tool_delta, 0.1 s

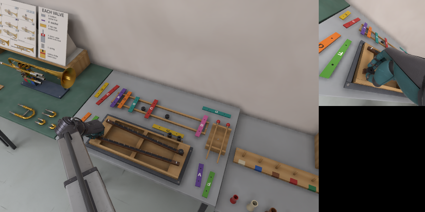R -304 934 602, 0 100 0, 64 0 77, 16, tips 15 32 121, 23 63 122, 6 64 123, -8 28 64, -17 31 56. Base. Camera 1000, 0 76 65, 100 -1 0

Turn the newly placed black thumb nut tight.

R501500500499499557485t502516494i499492498m500487495r500500499l500500501 B500500500
